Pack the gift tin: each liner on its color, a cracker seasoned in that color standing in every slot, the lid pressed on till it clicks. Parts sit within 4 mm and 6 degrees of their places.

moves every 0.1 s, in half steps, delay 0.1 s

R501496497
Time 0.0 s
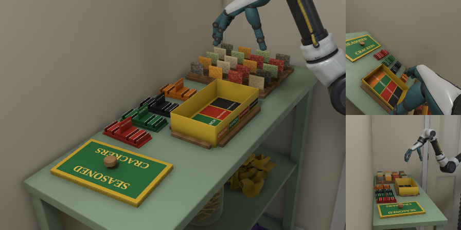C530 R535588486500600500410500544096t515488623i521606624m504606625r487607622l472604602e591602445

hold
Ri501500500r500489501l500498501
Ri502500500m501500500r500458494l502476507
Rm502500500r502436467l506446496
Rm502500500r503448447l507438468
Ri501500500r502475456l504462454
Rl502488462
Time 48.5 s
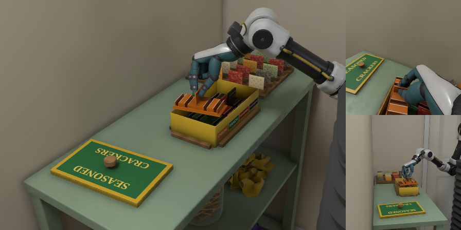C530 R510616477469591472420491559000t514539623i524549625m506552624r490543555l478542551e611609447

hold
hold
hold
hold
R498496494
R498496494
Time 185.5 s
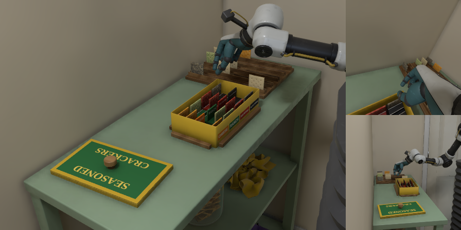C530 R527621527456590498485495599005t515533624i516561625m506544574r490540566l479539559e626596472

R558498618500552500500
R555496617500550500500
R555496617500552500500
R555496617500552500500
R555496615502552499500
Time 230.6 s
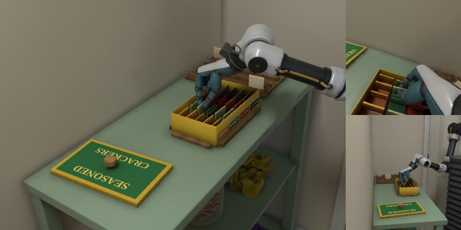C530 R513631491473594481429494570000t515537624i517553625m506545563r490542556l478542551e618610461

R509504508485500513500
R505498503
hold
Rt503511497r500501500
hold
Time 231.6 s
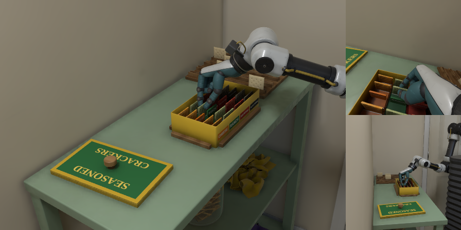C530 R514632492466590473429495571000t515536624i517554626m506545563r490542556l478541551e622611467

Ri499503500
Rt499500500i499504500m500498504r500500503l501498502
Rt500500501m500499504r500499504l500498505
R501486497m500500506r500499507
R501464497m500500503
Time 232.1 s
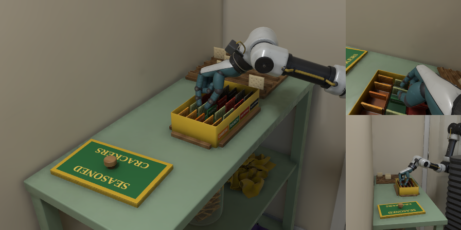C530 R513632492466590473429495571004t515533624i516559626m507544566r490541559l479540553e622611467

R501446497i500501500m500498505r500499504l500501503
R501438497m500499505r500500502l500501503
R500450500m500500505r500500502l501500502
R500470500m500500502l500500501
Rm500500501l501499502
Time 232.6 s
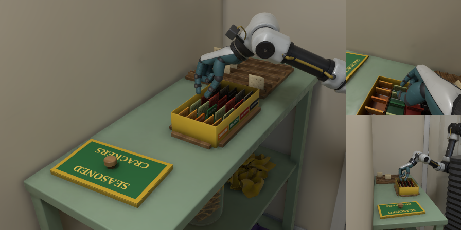C530 R514622492466590473429495571004t515533624i516561626m507543573r490540565l478540558e619610467

R501496497r500500501l500499501
hold
hold
hold
hold
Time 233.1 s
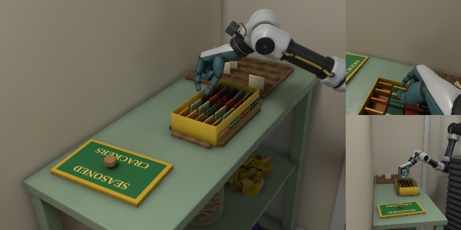C530 R514621492466590473429495571004t515533624i516561626m507543574r490540566l478539559e619610467

hold
hold
R501498497
hold
hold
hold
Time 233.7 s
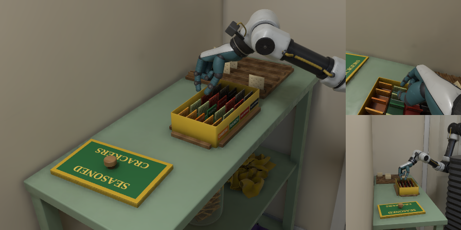C530 R514621492466590473429495571004t515533624i516561626m507543574r490540566l478539559e619610467

Rt500499500i500501500
Rt500493502i500509502m499500507
Rt499479503i501524503m498508527
Rt500465501i504534501m498533546
Rt500463497i507534497m500555542
Ri506522496m500551523
Rt500487497i504511497m502535505
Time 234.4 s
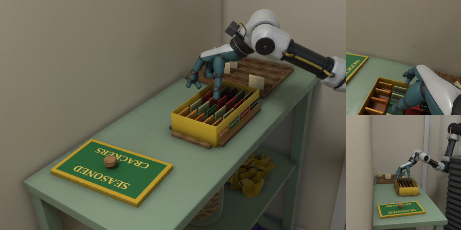C530 R514621492466590473429495571080t515496625i521599626m504583624r490540566l478539559e619610467

hold
hold
R488496496502490499500t500509501i501490501m501490500
R474494492508480497500t500515501i500488501m501488500
R460494488514462498500t500515501i500487500m500488500
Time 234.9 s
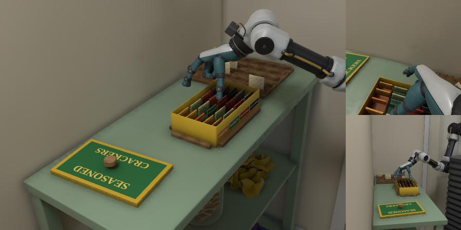C530 R512621492468590472427495568092t515493624i524600626m506600625r490540566l478539559e619610468

R453494486520448498500t500512500i500489500m500488500
R449494487523438499500t500513500i500488500m500488500
R449492485525434498500t500512500i500488500m500488500
R448492483525432498500t500506500i500495500m500495500
R448492483527430498500t500503500i500495500m500495500
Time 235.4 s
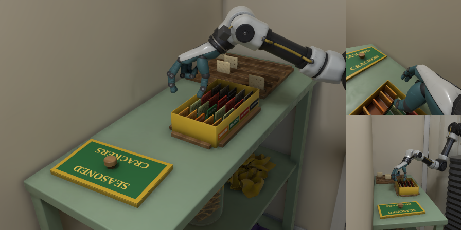C530 R501621489482595476405489528053t515514624i523581625m506582625r490540566l478539559e608605473

R448492483527430498500t500503500
R448492483525432498500t501520497i499489499m500490498r500500498l501500499
R452494482525434498500t501508499i500496499m500496499r500500499l501500500
R455494483523438499500t500497500i500501500m500501500r499500500
R461492485519450500500m500504501r500500501l500500501
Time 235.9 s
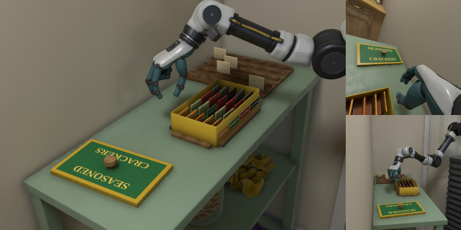C530 R489620486494599490405491470032t516526623i523573625m506574624r490540565l479539559e590594477

R468492487513466500500r500500501
R482494491
R494496496503494501500
hold
R502496499
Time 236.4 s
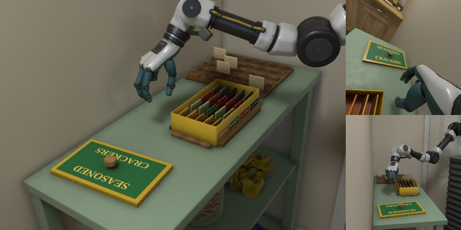C530 R484620485496600497413494451046t515517624i523577625m506577625r490540566l479539560e580586476

hold
B502500505
B508501518
B515503536
B522504552
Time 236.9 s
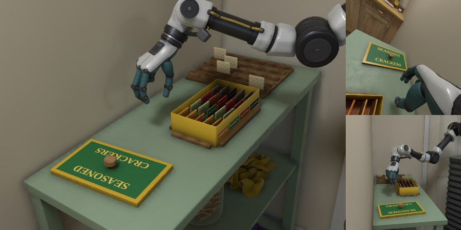C530 R481619480495600496415494448046t515517624i523577625m506577625r490540566l479539560e578586475

B526505562
B527505563
B524504556
B517503541
B509502522
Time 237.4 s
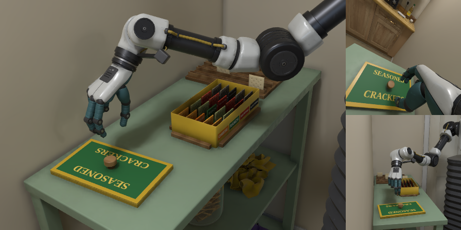C530 R457620445497600496427495432046t515517624i523577625m506577625r490540566l479539560e555586461

hold
hold
hold
hold
hold
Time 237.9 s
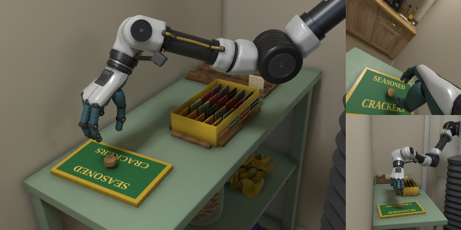C530 R456619441496600495429494430046t515517624i523577625m506577625r490540566l479539560e551586458

hold
hold
hold
hold
hold
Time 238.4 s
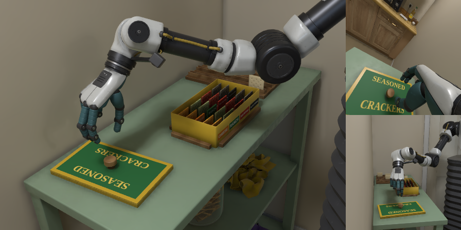C530 R456620441496600495429494430046t515517624i523577625m506577625r490540566l479539560e551586457

R503520495
R501546491
R501564491502500499500
R503560495
R503538497
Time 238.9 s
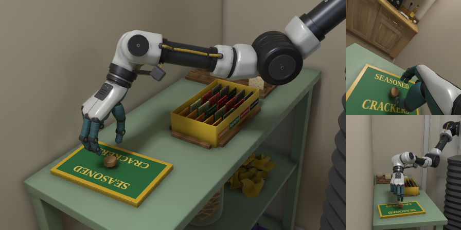C530 R455629440497600496429495430046t515517624i523577625m506577625r490540566l479539560e552586457

hold
hold
hold
hold
R502512499
R502528499500498500500
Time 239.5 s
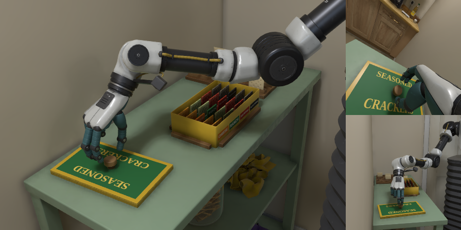C530 R456632440496600496429495430046t515517624i523577625m506577625r490540566l479539560e552587456

R502538499
R500534500
R502522499
hold
hold
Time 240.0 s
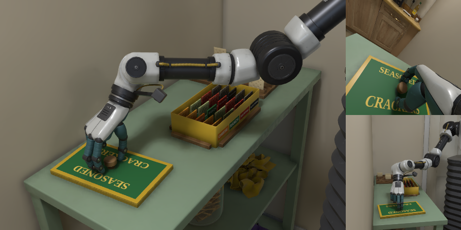C530 R455640440497600496429495430046t515517624i523577625m506577625r490540566l479539560e551586456

Rt500505500i500495500m500496500
hold
Rm500496500
Rt500504500i500495500m500496500
Rt500504500m500496500
Rt500504500i500495500m500496500
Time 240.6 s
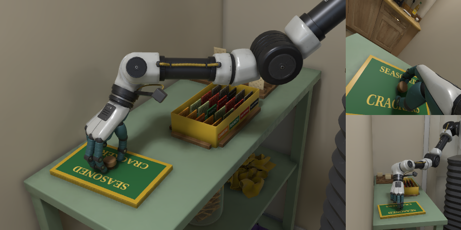C530 R456640440497600496429495430038t515519624i523571625m506573625r490540566l479539560e551586456

Rt500499500i500501500m500496500
Rm500496500
Rt500501500i500499500m500501500
Rt501512498i500493499m500496499r500500499l500500499
Rt502523495i499488497m500492497r500500497l501500497
Rt502529491i498485496m499487495
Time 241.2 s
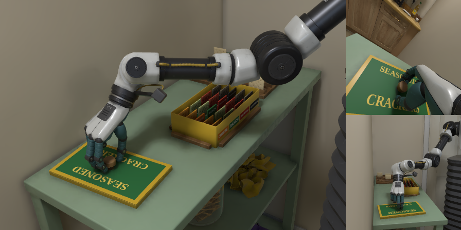C530 R455640440497600496429495430028t516525624i524568625m506567625r490540566l479539559e551586456

R501494497t502522493r500500497
R501476497t502522493i498486496m499489496r500500497l501500497
R504456499501504502500m500489496
R509434501501512502500t502522493i499485496m500489496r500500497
R515424508500520500500t502522492r500500497l500500498
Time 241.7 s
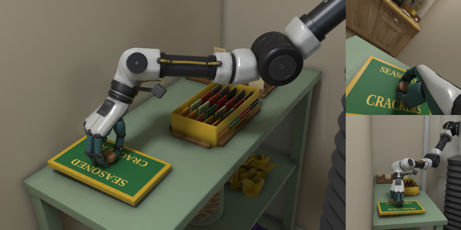C530 R456636440496600497428495431019t516530623i523565625m506563624r490540561l480539555e552587456

R524420515500530500500
R535430524500536500500
R549450532500542500500m500491496r499501498l500501499
R556464541500542500500
R561480545500542500500
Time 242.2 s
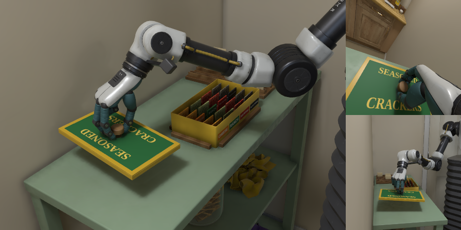C530 R463621446495600497412495453019t515530623i524565625m506563624r490540558l479540553e560594457

R562488547500542500500r500501499l500501499
R564494546500542500500
R564496546500542500500
R564496546500542500500t504522492r500501499l500501499
R564498546501544497500
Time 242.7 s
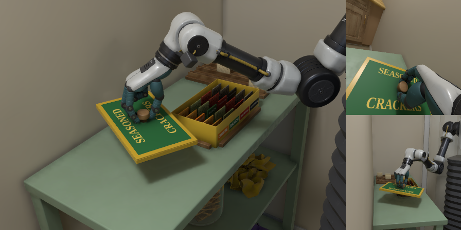C530 R478619457494600499401494486019t515530623i525565625m506563624r490541557l478541551e575604461

R564496546501544497500
R563496544500542500500
R564496546500542500500
R564496546502542499500
R564498546502542499500
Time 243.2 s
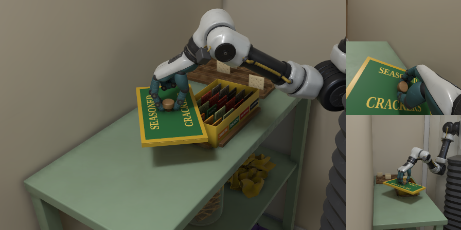C530 R491619468494600500402494518019t515530623i525565625m506563624r490542556l478542551e588609464

R562498547502542499500
R562498547500542500500
R562496547500542500500
R561496545500542500500
R562496547499542498500
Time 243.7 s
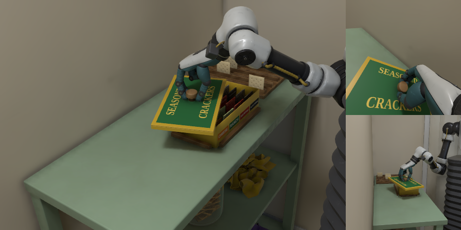C530 R507619481494600503416494554019t515530623i525565625m506563624r490542556l478542551e600611469

R564496548499542498500
R564498548501538497500
R556504541502528499500
R541508529502518499500
R524506515
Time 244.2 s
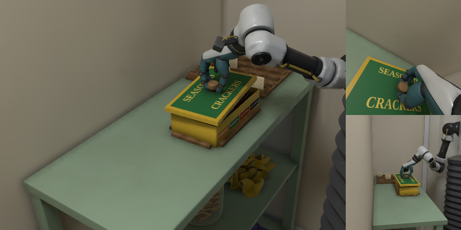C530 R522620492496600504435494576019t515530623i525565625m506563624r490542556l478542551e610610478

hold
Rt504522492i497485495m500491497r500501500
hold
hold
hold
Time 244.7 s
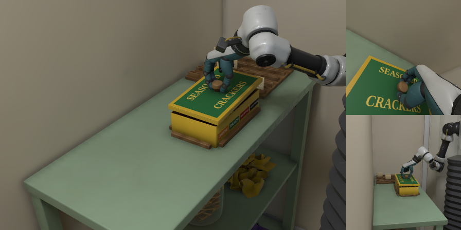C530 R524621493496600504437494577018t516530623i524565625m506562624r490543556l478542551e613609481

hold
R499498496
hold
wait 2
R500502494499500503500
R503508489497500505500
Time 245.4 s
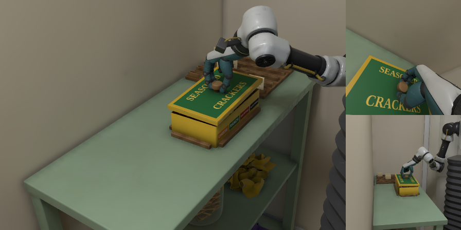C530 R524621493496600504437494577018t516530623i524565625m506562624r490543556l478542551e613609481

R503514489497500505500
R502516493
R499512503
R497506509
R497504509497500499500
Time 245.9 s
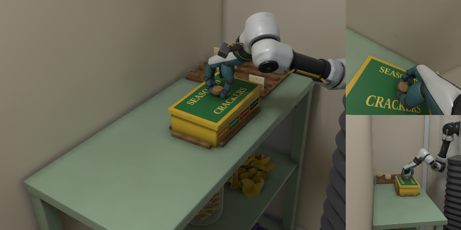C530 R524624492494600503437494577018t516530623i524565625m506562624r490543556l478542551e616609480

R497506505493500498500
R498508501492500496500
R499508498495500497500
R499504496497500499500
hold
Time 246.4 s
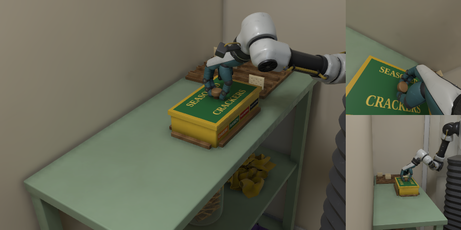C530 R523626494495600499437498578019t516530623i524565625m506562624r490543556l478542551e616608485

hold
hold
Rt502523492m500493497
hold
hold
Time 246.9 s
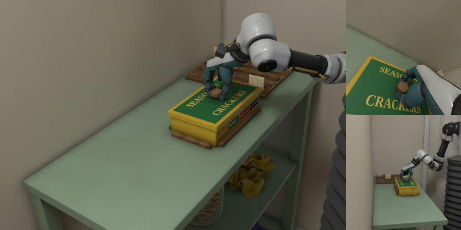C530 R523627494496600498437499578018t516530623i524565625m506562624r490543556l478542551e616608485

hold
hold
hold
hold
hold
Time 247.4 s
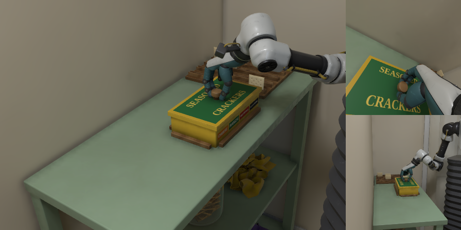C530 R523627494496600498437499578019t516530623i524565625m506562624r490543556l478542551e616608485

hold
hold
hold
hold
R499498498
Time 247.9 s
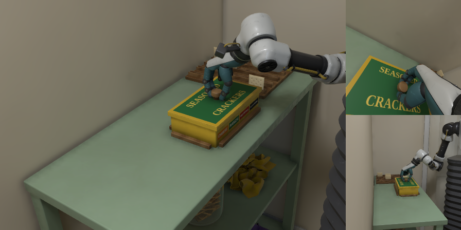C530 R523627494496600498437499578019t516530623i524565625m506562624r490543556l478542551e616608485

R499506498
R499514498
R501522497
R499530498t501522492
R499536498t502525491i498484495m500488495
R499540498
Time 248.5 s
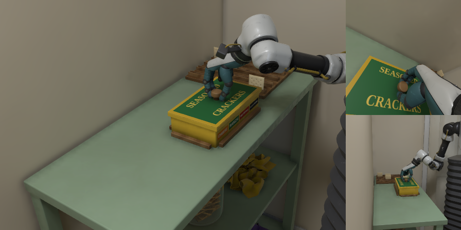C530 R523627494494600498437497578018t516530623i524565625m506562624r490543556l478542551e616607486

hold
hold
R499530498
R499518498
R499506498
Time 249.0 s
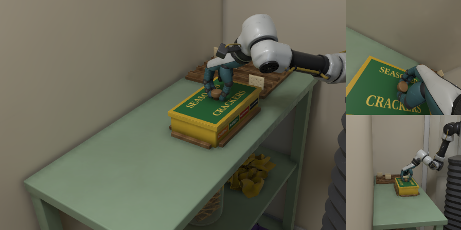C530 R523627494494600498437498578018t516530623i525565625m506562624r490543556l478542551e616607486

R501496496
R501490496
R501484496
R501482496
R501482496
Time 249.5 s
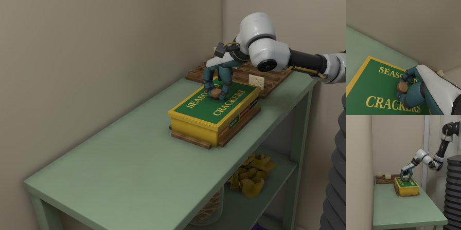C530 R523626494496600498437499578018t516530623i525564625m506562624r490543556l478542551e616608486

hold
R499490498
hold
hold
hold
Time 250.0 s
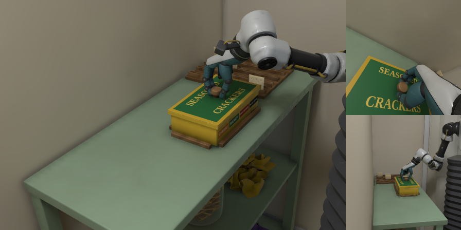C530 R523625494496600498437499578018t516530623i525564625m506562624r490543556l478542551e615608486

hold
R501498497
R501504497
R501506497
R501504497
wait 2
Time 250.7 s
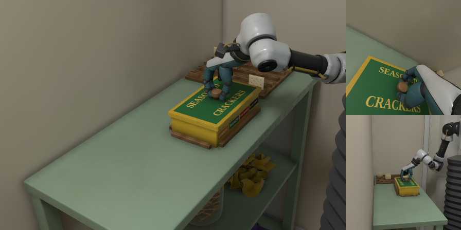C530 R523627494496600498437499578018t516530623i525564625m506562624r490543556l478542551e616608486

hold
R499496496500500500500t501513496i498492498m500494498
R499494496t500501500i500499500m500499500
R501492496t500498500i500502500m500502500
R501486497t500496500i500504500m500504500
R501470497t500490500i500510500m500511500r500499502l500499501
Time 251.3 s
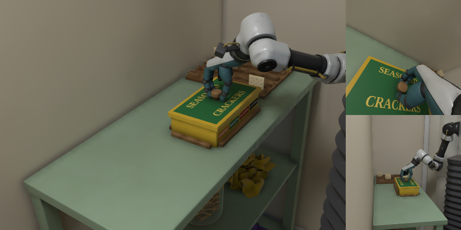C530 R523627494496600498437499578023t516527624i525567626m506564625r490543556l478542551e615608486

R501450497t500476500i500523499m500525499r500498504l501497503
R506430494t499469500i499532499m500535499r500499503l501498505
R515416493t499470499i498527499m500532500r500499507
R537414486l500500502
R560426476i499506499m500507500l500501503
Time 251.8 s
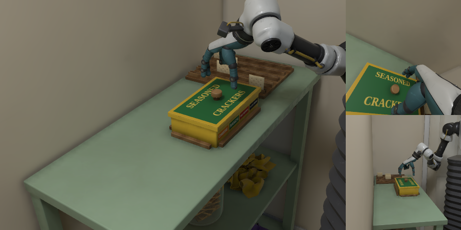C530 R525612493495600498437499578095t515492624i524602625m507603625r490541562l479539555e611606489

R567452474r500500502
R557476475l500500503
R532494483i500501500r500500501
R511498490
hold
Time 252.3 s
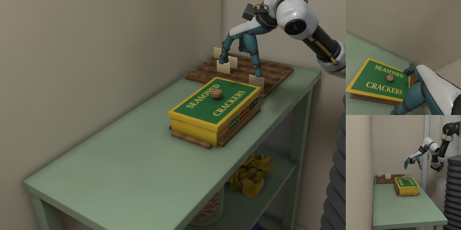C530 R537604489495600498437499578096t515488623i524606624m507606625r490541566l478540559e614608484

hold
hold
hold
hold
hold
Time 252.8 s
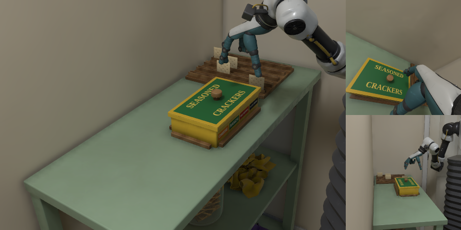C530 R537604489496600498437499578096t515488623i524606624m507606625r490541566l478540559e614608484

hold
hold
hold
hold
